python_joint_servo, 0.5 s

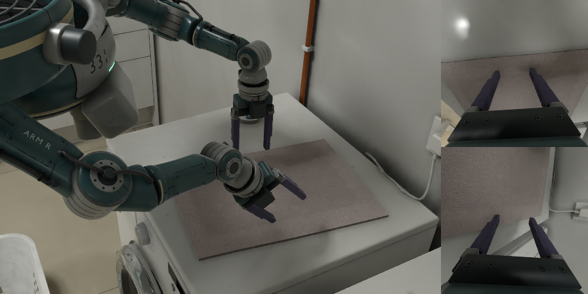R joints 52 -2 -78 59 -139 39 -61, 432 127 70, 42 52 -74, 65 40 65, 66. L joints 18 56 -29 93 59 -83 -35, 308 332 46, 3 -4 -100, 81 59 0, 66. Torso joints 667. Camera 551 -658 772, -25 77 -58, 95 31 1
right.servo_j([0.900, -0.029, -1.360, 1.028, -2.424, 0.685, -1.073])
right.gripper.move(0.066)
left.servo_j([0.315, 0.975, -0.509, 1.624, 1.030, -1.446, -0.618])
left.gripper.move(0.066)
torso.move(0.667)

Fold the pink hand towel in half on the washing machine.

right.servo_j([0.898, -0.101, -1.370, 0.813, -2.246, 0.587, -1.263])
left.servo_j([0.314, 0.927, -0.534, 1.538, 0.993, -1.389, -0.651])
